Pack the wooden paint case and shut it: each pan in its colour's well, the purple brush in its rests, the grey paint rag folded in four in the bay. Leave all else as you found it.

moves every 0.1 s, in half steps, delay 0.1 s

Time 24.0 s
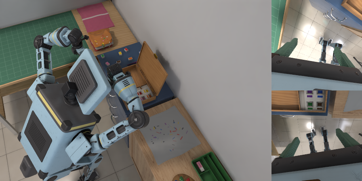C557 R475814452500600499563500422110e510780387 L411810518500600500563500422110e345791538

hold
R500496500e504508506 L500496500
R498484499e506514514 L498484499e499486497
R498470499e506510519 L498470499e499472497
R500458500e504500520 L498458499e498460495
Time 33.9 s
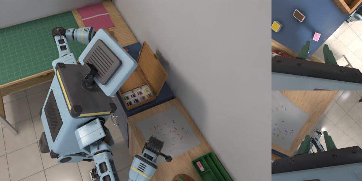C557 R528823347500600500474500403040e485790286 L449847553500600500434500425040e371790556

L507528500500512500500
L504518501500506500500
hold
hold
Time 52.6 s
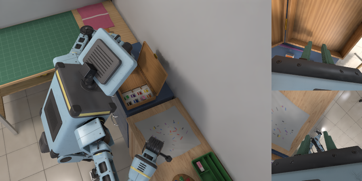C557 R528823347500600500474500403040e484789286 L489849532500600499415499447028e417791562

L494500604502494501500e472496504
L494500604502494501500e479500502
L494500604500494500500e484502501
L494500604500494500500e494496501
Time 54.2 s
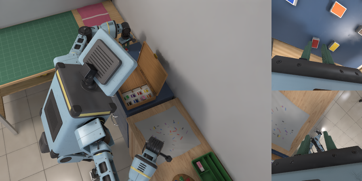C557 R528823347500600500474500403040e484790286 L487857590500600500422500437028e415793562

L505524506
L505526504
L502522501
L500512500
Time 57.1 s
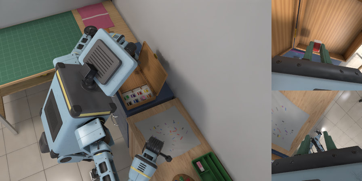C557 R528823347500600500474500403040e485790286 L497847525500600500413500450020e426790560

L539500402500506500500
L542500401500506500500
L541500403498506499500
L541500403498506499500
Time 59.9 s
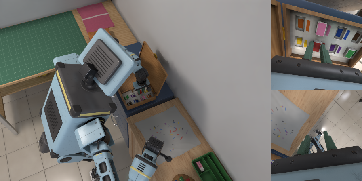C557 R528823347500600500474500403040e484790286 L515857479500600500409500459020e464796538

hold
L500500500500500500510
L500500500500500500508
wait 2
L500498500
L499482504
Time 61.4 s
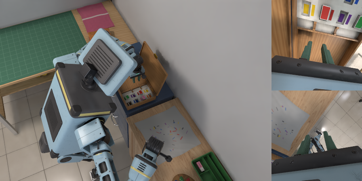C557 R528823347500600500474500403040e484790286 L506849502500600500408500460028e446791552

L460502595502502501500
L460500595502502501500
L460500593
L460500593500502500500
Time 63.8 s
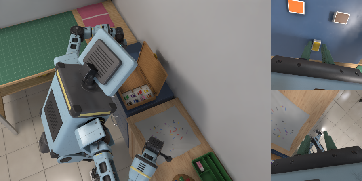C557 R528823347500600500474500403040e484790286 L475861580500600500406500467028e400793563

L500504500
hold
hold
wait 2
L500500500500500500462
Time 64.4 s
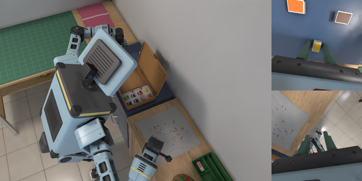C557 R528823347500600500474500403040e484790286 L475862580500600500406500467037e400793563

hold
hold
hold
L500486500
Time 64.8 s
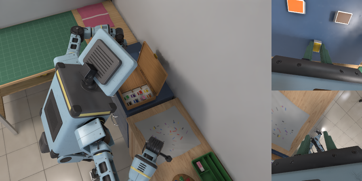C557 R528823347500600500474500403040e484790286 L475862580500600500406500467020e400793563

L500464500
L504446495
L508438486
L517448465
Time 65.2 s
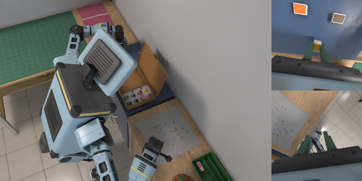C557 R528823347500600500474500403040e484790286 L475853580500600500406500467020e400791563

L531468436500498500500
L544484415
L548494406500498500500e543496500
L548500406500496500500e551494499
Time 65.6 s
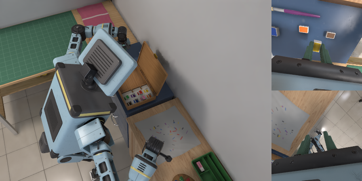C557 R528823347500600500474500403040e484790286 L483847565500600500406500466020e404790563

L548500406e555496497
L547500405497498500500e559502495
L548498403498498499500e568500489
L547500405500498500500
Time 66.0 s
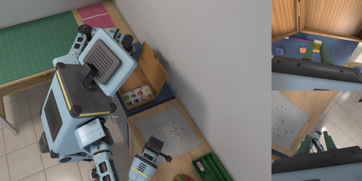C557 R528823347500600500474500403040e484790286 L493847543500600500407500464020e416789562

L550500405500498500500
L548504403500498500500
L548500406498498499500e575500474
L548498406498498499500e577496468
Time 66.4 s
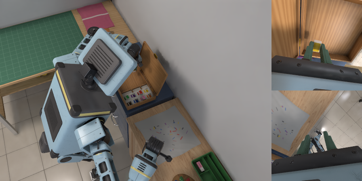C557 R528823347500600500474500403040e484789286 L504847522500600500407500462020e432791558

L547498405500496500500e580500460
L548498403e581500453
L547502405498498499500e576502449
L548502411498498499500e571502446
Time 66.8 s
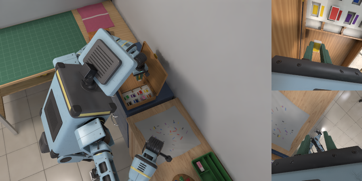C557 R528823347500600500474500403040e484790286 L514847501500600500408500460020e450790549

L546502419e565502444
L543506440500498500500
L540514467
L530524490
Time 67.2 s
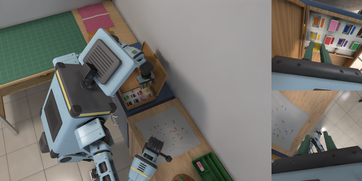C557 R528823346500600500474500403040e484789286 L524848485499600500409499459020e464791537

L517534500
L509532502
hold
hold
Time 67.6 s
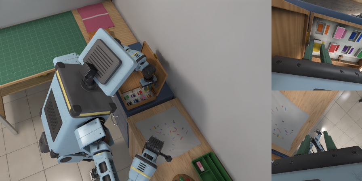C557 R528823347500600500474500403040e484790286 L527854485499600500409499459020e467794534

hold
L500500503
hold
L500504503
L500506503
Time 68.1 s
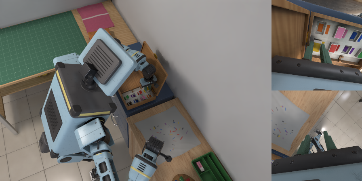C557 R528823347500600500474500403040e484790286 L527854485500600500409500459020e467794534

L499506502
L500504500
L500508500
L500510500
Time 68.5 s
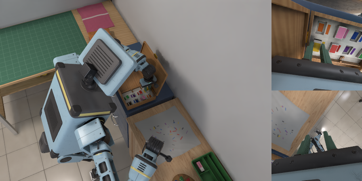C557 R528823347500600500474500403040e484790286 L527855485500600500409500459020e467795534

L500512500
L500514500
L500512500
hold
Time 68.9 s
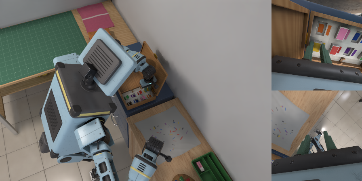C557 R528823346500600500474500403040e484790286 L527857485500600500409500459020e467796534

hold
L500500500
hold
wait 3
L500500500500500500510
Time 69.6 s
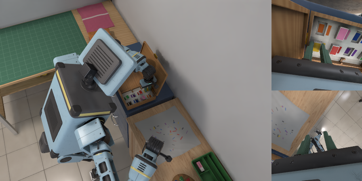C557 R528823347500600500474500403040e484790286 L527857485500600500409500459020e467796534

L500500500500500500505
hold
hold
L498490499
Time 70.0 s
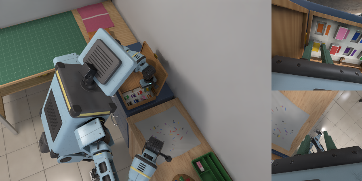C557 R528823347500600500474500403040e484790286 L527857485500600500409500459025e467796534

L492470497
L481462498500496500500
L470466503500492500500
L464476518500484500500
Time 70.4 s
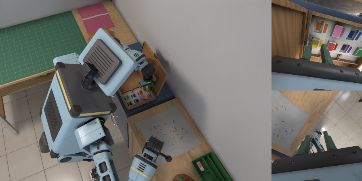C557 R528823346500600500474500403040e484790286 L525852485500600500409500458025e466794535

L459488537500476500500
L457496550500468500500
L457498557500464500500e445494546
L458500559500464500500e446490542
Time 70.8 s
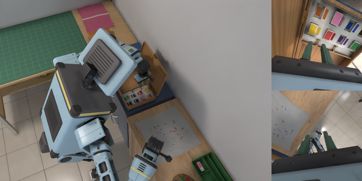C557 R528823347500600500474500403040e484790286 L517849492500600500418500442025e458793543

L458500559499464502500
L457500560499464502500
L457500560500464500500
L458500559500464500500
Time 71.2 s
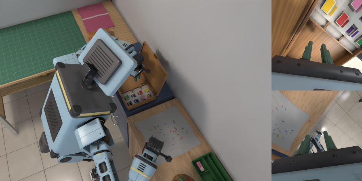C557 R528823347500600500474500403040e484790286 L507849505500600500438500422025e445792552

L458500559500464500500
L457500560500462500500
L457500560500462500500
L458500559502464501500e442492517
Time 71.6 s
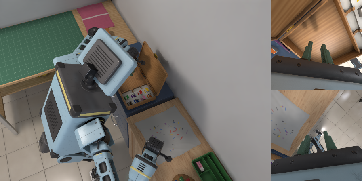C557 R528823347500600500474500403040e484790286 L498848519501600500462500407025e431792559

L460500560502464501500e442492514
L458500559500464500500e439496511
L457502560499464502500e437494510
L457502560499464502500e440496507
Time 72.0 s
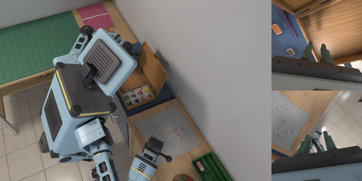C557 R528823347500600500474500403040e484789286 L489848532501600500490500401025e417791562

L458498559500464500500
L457500560500464500500
L457502560500464500500
L462508554502468501500
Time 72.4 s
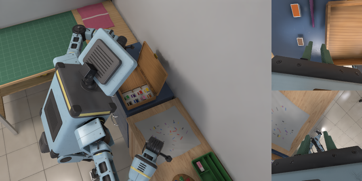C557 R528823347500600500474500403040e484789286 L479849545500600499518499402025e403790563

L468518546502472501500
L477528533500480500500
L490538517500490500500
L496532505
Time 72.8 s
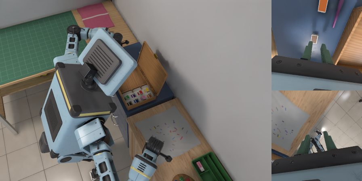C557 R528823347500600500474500403040e484790286 L472852556500600500539500408025e395791563

L499516502
hold
hold
L502512501500500500512
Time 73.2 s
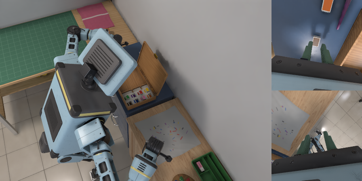C557 R528823347500600500474500403040e484789286 L472857556500600500540500408025e395792563

L503524502
L505526504
L502522504
L500512503
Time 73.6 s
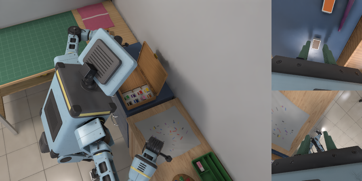C557 R528823347500600500474500403040e484789286 L472861557500600500540500408037e396793563

L500504500
hold
hold
L500500500500500500462
hold
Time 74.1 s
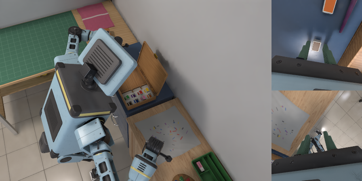C557 R528823347500600500474500403040e484789286 L473862557500600500540500408037e396794563

hold
hold
L500496500
L500476500
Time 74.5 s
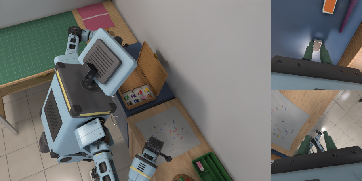C557 R528823347500600500474500403040e484789286 L473862557500600500540500408020e396794563

L501454498
L502440491500504500500
L504438481500510500500
L511456458500518500500e513482502
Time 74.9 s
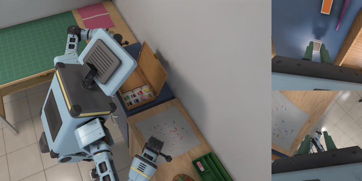C557 R528823347500600500474500403040e484789286 L473853556500600500539500408020e395792563

L518476436500528500500e526490502
L519490424500534500500e533498503
L520498420499536502500
L522500418500536500500
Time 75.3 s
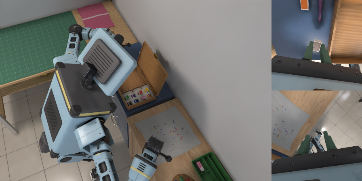C557 R528823347500600500474500403040e484789286 L476847544500600500520500402020e400790563

L522498418500536500500
L520500417500536500500
L521500416498536499500
L521502416497538500500e564500491
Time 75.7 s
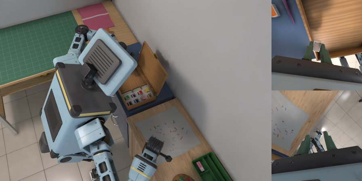C557 R528823347500600500474500403040e484790286 L480847526500600501492501400020e412791563

L520502417499538502500e570496487
L522500418500536500500
L522498418500536500500
L521500416500536500500
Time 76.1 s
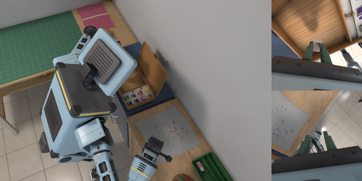C557 R528823347500600500474500403040e484790286 L484847507500600500464500407020e427791560

L520500417498536499500
L520500417498536499500
L522500418500536500500e575500457
L522500418500536500500e575496451
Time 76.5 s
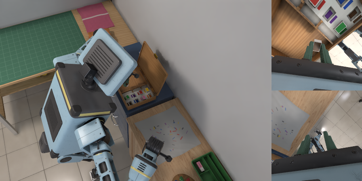C557 R528823347500600500474500403040e484790286 L489847488500600500439500421020e445792553

L520500417500536500500e571498449
L520500417500536500500e569504442
L520500420498536499500e562502441
L517510428498532499500e552506444
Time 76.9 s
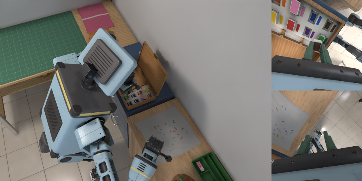C557 R528823347500600500474500403040e484789286 L493847470500600501419500441020e461792541

L515520441500526500500e541512453
L509530464500516500500e524518468
L504536485e507520490
L500524497498502499500
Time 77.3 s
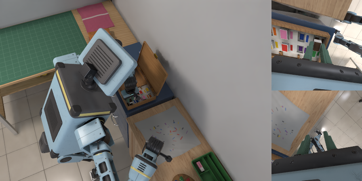C557 R528823346500600500474500403040e484789286 L496851457500600501409500458020e470794530

hold
L500500500
hold
hold
L500504503
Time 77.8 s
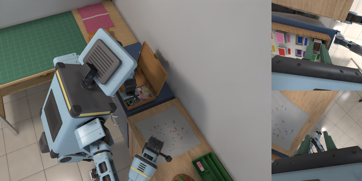C557 R528823347500600500474500403040e484790286 L496854457501600500409500459020e470796530

L501506506
L502506504
L502506501
L500508500
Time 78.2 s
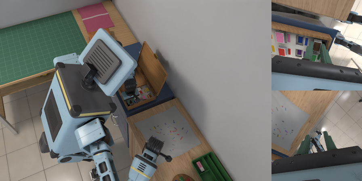C557 R528823347500600500474500403040e484790286 L497855458500600500409500459020e470797531

L500510500
L500510500
L500514500
hold
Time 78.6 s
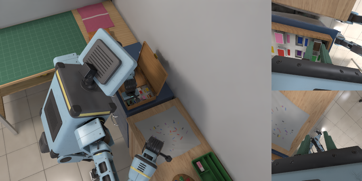C557 R528823347500600500474500403040e484790286 L497856458501600499409501459020e470797531

L500496500
hold
hold
hold
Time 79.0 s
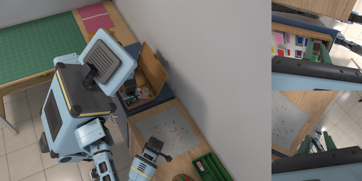C557 R528823347500600500474500403040e484790286 L497856458500600500409500459020e470797531

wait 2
L502498501
L502498501500498500500
L500498503
L498500503
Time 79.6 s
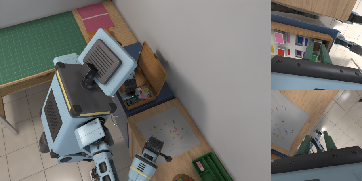C557 R528823347500600500474500403040e484790286 L497856458500600500409500458020e470797531

hold
L497500498
hold
L501500496
